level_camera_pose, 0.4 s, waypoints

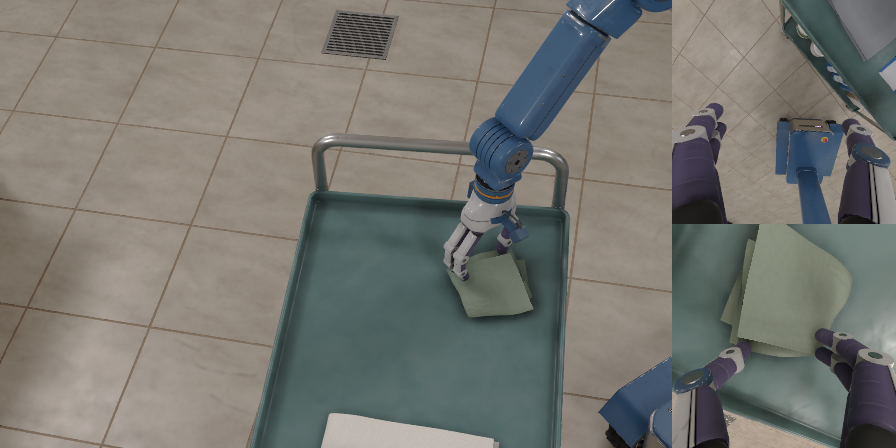R 128 1424 1105, -11 99 -8, -82 -13 -56, 71, tips 0 -46 146, 12 42 147, -12 43 147. L 349 1435 607, 0 100 0, -53 0 85, 126, tips 0 75 145, 12 -74 147, -12 -74 147. Camera 2261, -6 77 64, 100 7 0
R532856526489599492418487444071t500500500i500500500m500500500 L587859402500600500447500585126t500500500i500500500m500500500

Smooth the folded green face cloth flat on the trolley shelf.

R531854526489599493418487444079t500494499i500504500m500503500
